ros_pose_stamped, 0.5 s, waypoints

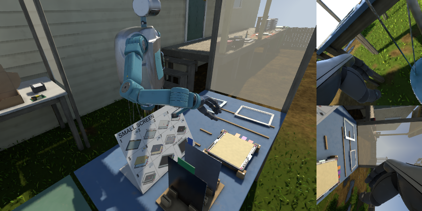R 465 -537 1159, 73 -4 -68, 23 95 19, 26, tips 15 26 125, 21 68 125, 4 67 125. L 90 255 733, 0 0 -100, -98 21 0, 40, tips 15 -19 125, 21 -75 125, 4 -75 126. Base. Camera 340 -1151 1552, -18 85 -50, 98 19 -4
right_pose: {position: {x: 0.4650, y: -0.5374, z: 1.1590}, orientation: {x: 0.147, y: 0.905, z: 0.041, w: 0.396}}
right_gripper: {position: 0.0259}
right_thumb: {thumb_x: 0.0150, thumb_y: 0.0264, thumb_z: 0.1246}
right_index: {index_x: 0.0209, index_y: 0.0677, index_z: 0.1251}
right_middle: {middle_x: 0.0037, middle_y: 0.0671, middle_z: 0.1252}
left_pose: {position: {x: 0.0899, y: 0.2549, z: 0.7326}, orientation: {x: -0.627, y: 0.779, z: 0.001, w: 0.001}}
left_gripper: {position: 0.0405}
left_thumb: {thumb_x: 0.0152, thumb_y: -0.0191, thumb_z: 0.1246}
left_index: {index_x: 0.0210, index_y: -0.0745, index_z: 0.1249}
left_middle: {middle_x: 0.0042, middle_y: -0.0745, middle_z: 0.1255}
base: {forward: 0.0000, left: 0.0000, turn_left: 0.000}

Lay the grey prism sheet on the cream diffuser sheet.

right_pose: {position: {x: 0.4658, y: -0.5367, z: 1.1589}, orientation: {x: 0.147, y: 0.906, z: 0.040, w: 0.395}}
right_gripper: {position: 0.0258}
right_thumb: {thumb_x: 0.0155, thumb_y: 0.0269, thumb_z: 0.1246}
right_index: {index_x: 0.0209, index_y: 0.0677, index_z: 0.1250}
right_middle: {middle_x: 0.0038, middle_y: 0.0665, middle_z: 0.1251}
left_pose: {position: {x: 0.0904, y: 0.2553, z: 0.7325}, orientation: {x: -0.627, y: 0.779, z: 0.000, w: 0.000}}
left_gripper: {position: 0.0408}
left_thumb: {thumb_x: 0.0154, thumb_y: -0.0189, thumb_z: 0.1238}
left_index: {index_x: 0.0210, index_y: -0.0743, index_z: 0.1248}
left_middle: {middle_x: 0.0042, middle_y: -0.0750, middle_z: 0.1250}
base: {forward: -0.0369, left: -0.0263, turn_left: -0.161}
